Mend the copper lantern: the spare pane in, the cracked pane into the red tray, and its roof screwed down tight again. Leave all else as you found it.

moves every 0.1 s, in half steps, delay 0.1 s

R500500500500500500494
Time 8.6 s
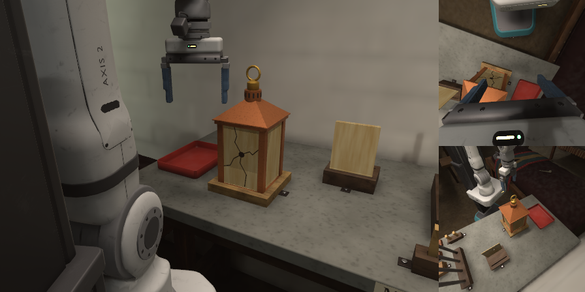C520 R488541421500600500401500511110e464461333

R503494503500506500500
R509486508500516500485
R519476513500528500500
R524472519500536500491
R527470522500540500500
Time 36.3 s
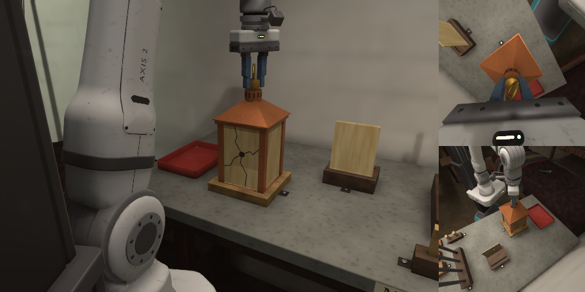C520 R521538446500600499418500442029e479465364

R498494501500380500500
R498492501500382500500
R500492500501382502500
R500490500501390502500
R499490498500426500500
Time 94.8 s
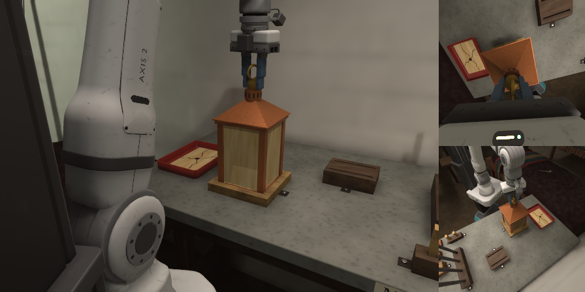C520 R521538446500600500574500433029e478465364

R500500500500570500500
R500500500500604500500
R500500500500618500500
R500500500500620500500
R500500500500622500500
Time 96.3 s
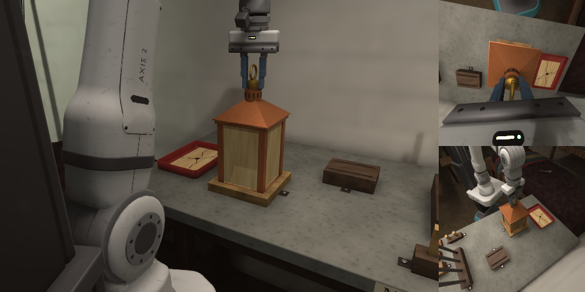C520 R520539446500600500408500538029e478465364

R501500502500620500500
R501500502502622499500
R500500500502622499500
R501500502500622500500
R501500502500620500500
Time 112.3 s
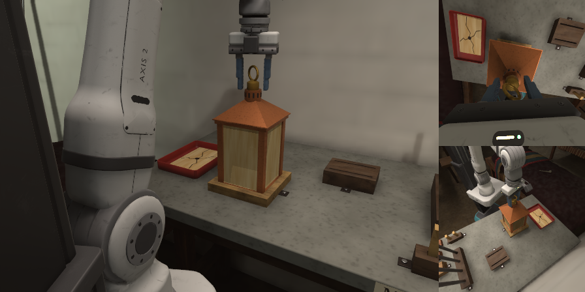C520 R520538446500600499597500474051e478465364

R500416497
R498416491500500500505
R491430481
R482454460500500500518
R471476435
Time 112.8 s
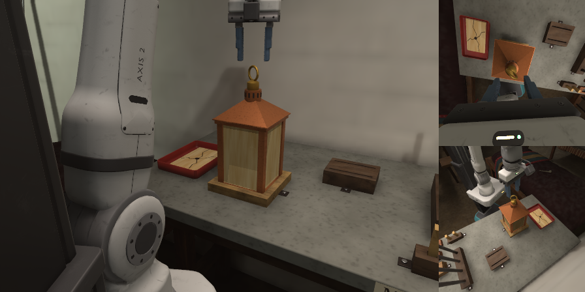C520 R520521445500600500597500474054e477464361

R463488418500500500521
R458494412
R463496421500500500512
R470498438
R483498462
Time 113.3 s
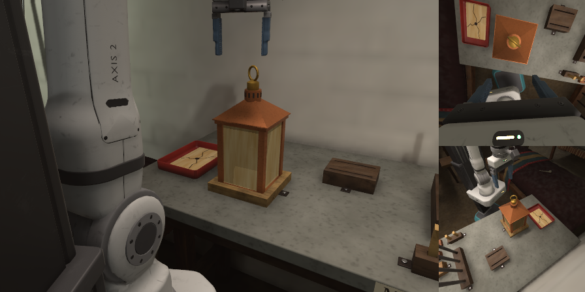C520 R511517426501600500597500474090e468461343

R491500484
R499500496
hold
hold
hold
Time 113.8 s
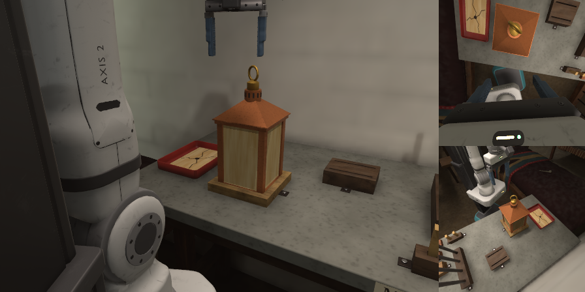C520 R509517421500600500597500474090e465461338

hold
hold
hold
hold
hold
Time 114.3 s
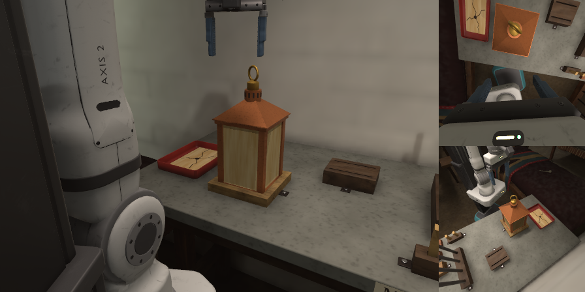C520 R509517421500600500597500474090e465461338

done
